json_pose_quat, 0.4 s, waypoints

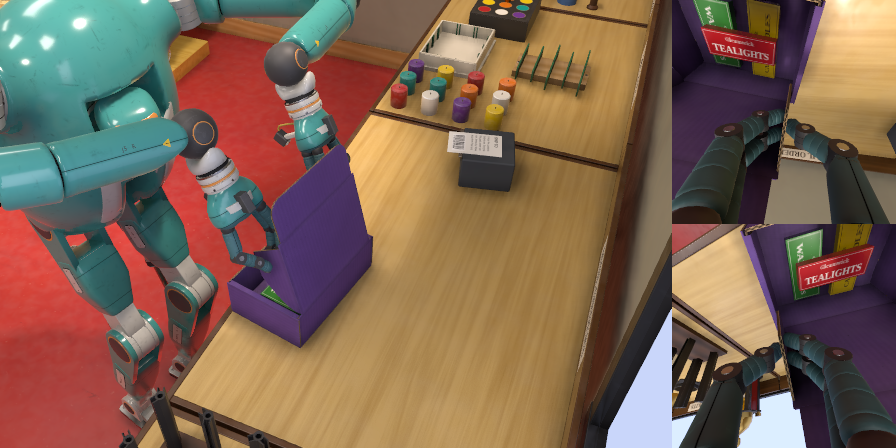R 543 -103 168, 48 4 -88, 12 99 11, 0, tips 0 -7 145, 12 6 146, -12 9 146. L 539 102 173, 49 -5 -87, -11 99 -12, 0, tips 0 8 144, 12 -6 146, -12 -7 146. Base. Camera 1057 -641 933, -42 60 -68, 82 57 -1
{"right": {"position": [0.543, -0.103, 0.168], "rotation": [0.245, 0.073, 0.966, 0.039], "gripper": 0.000, "thumb": [0.000, -0.007, 0.145], "index": [0.012, 0.006, 0.146], "middle": [-0.012, 0.009, 0.146]}, "left": {"position": [0.539, 0.102, 0.173], "rotation": [0.253, -0.071, 0.964, -0.045], "gripper": 0.000, "thumb": [0.000, 0.008, 0.144], "index": [0.012, -0.006, 0.146], "middle": [-0.012, -0.007, 0.146]}, "base": [0.000, 0.000, 0.000]}

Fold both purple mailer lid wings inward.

{"right": {"position": [0.514, -0.106, 0.133], "rotation": [0.352, 0.091, 0.926, 0.106], "thumb": [0.000, 0.007, 0.137], "index": [0.012, -0.004, 0.142], "middle": [-0.012, -0.004, 0.141]}, "left": {"position": [0.508, 0.104, 0.138], "rotation": [0.360, -0.090, 0.922, -0.107], "thumb": [0.000, -0.005, 0.137], "index": [0.012, 0.002, 0.142], "middle": [-0.012, 0.005, 0.141]}}
